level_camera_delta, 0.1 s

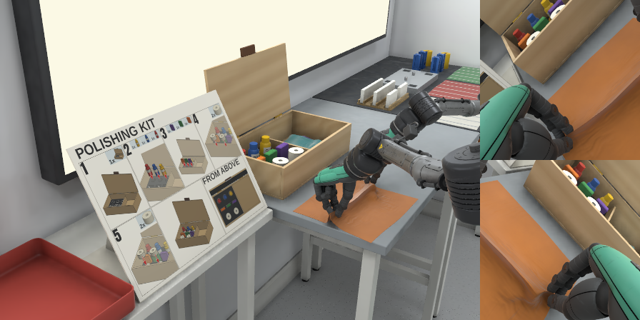R 330 610 1214, 0 100 0, -92 0 38, 0, tips 15 38 125, 23 52 126, 8 52 127, -10 43 56, -22 42 51. L 214 609 1054, -1 100 1, 66 1 -75, 0, tips 15 -35 125, 23 -49 125, 7 -49 126, -10 -43 56, -22 -42 51. Base. Camera 1439, 0 42 91, 100 0 0

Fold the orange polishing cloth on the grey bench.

R498487503501500501501t502521492i498491496m498488494r500500500l500500500 L498488502500500501500t501485495i498506497m499507496r500500500l500500500 B500500500
